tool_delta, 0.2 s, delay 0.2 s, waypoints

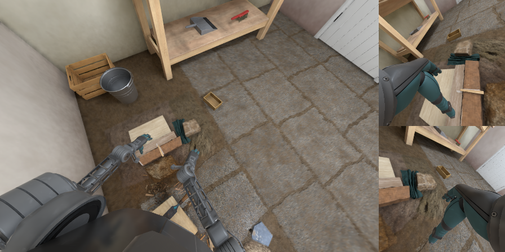R 11 898 107, 0 100 0, 42 0 91, 96, tips 15 -12 123, 21 106 124, 4 106 125, -13 107 122. L -303 876 194, 0 100 0, -42 0 -91, 96, tips 15 12 123, 21 -106 124, 4 -106 125, -13 -107 122. Base. Camera 1155, 0 93 36, 100 0 0

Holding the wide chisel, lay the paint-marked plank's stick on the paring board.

R499500500 L501500500500500500483i495500500m501555474r501555484 B500500500
